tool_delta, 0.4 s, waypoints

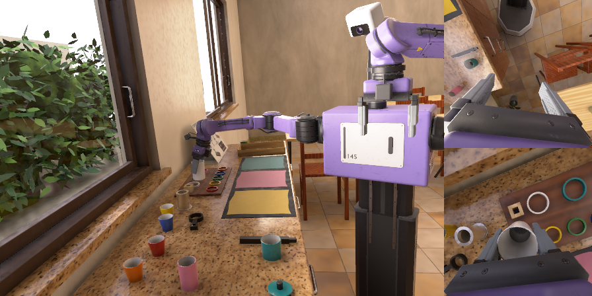R -163 413 1401, -33 94 12, 33 0 94, 60. L 382 168 731, 0 100 0, 78 0 -63, 94. Base. Camera 543, -2 23 97, 99 10 0

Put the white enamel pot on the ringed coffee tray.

R510563514495499512495 L500500500 B500500500
